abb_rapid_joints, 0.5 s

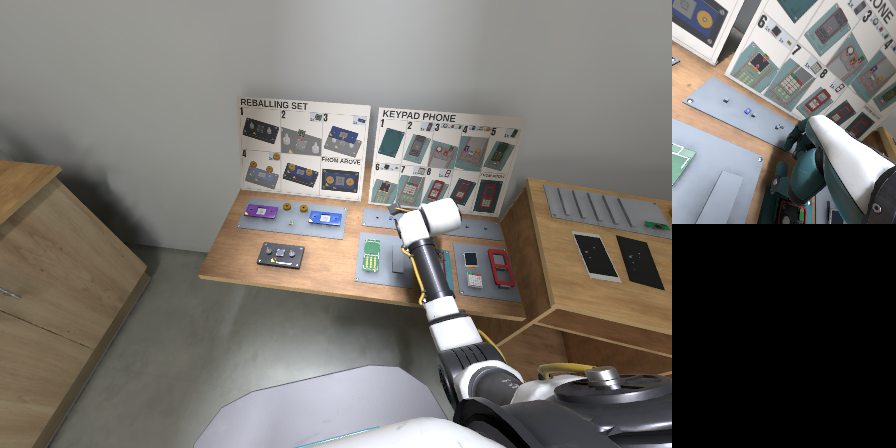R joints 13 12 87 -5 -67 30, 510 -360 32, 0 0 -100, 88 -47 0, 8, tips 17 30 106, 18 64 108, 7 43 74, -10 40 66, -22 39 60. Torso joints 448. Base. Camera 65 -20 701, 61 -12 -78, -20 -98 0
MoveAbsJ [12.8,12.4,86.9,-5.3,-67.0,29.6], vmax, fine, tool0;
g_MoveTo 8.3;
Set_thumb [17.3,30.4,106.4];
Set_index [18.0,64.0,108.2];
Set_middle [6.6,43.4,73.8];
Set_ring [-10.1,39.8,65.8];
Set_little [-21.8,38.7,59.5];
Set_torso [448.3];
Set_base [0.0,0.0,0.0];

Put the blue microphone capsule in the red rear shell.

MoveAbsJ [30.9,2.6,57.7,-21.0,-58.7,40.9], vmax, fine, tool0;
g_MoveTo 8.6;
Set_thumb [17.3,29.8,106.4];
Set_index [18.0,64.1,108.1];
Set_middle [6.6,43.5,73.3];
Set_ring [-10.2,39.8,65.6];
Set_little [-21.2,39.4,58.8];
